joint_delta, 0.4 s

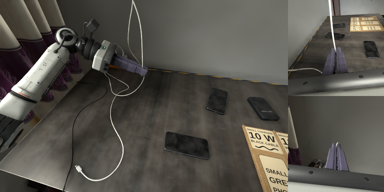R joints 120 3 -63 77 -134 87 56, 581 62 550, 95 20 -26, 21 -98 0, 1. L joints 57 28 -34 77 -76 78 -52, 567 45 166, 7 -91 -42, -100 -8 2, 5. Torso joints 216. Base. Head 5 44. Camera 152 7 439, 72 6 -69, 9 -100 0

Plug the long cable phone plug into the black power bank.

R442531469606463509565529 L500500500501500500500496 B500500500 E500499
